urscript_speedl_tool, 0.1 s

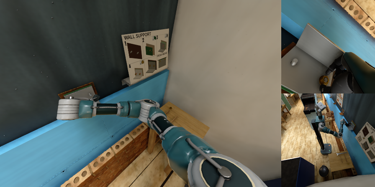R -372 389 379, -66 7 75, 3 100 -7, 15, tips 16 26 125, 15 68 126, 6 43 74, -10 39 65, -21 39 59. Base. Head -32 40. Camera 1541, 0 65 76, 100 0 0

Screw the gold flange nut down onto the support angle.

speedl(in_tool([0.000, 0.000, 0.000, -0.01, -0.03, -1.71]), a=5)
rq_move(215)
set_thumb([0.000, 0.000, 0.000])
set_index([0.000, 0.000, 0.000])
set_middle([0.000, 0.000, 0.000])
set_ring([0.000, 0.000, 0.000])
set_little([0.000, 0.000, 0.000])
set_base([0.000, 0.000, 0.00])
set_head([0.00, 0.00])
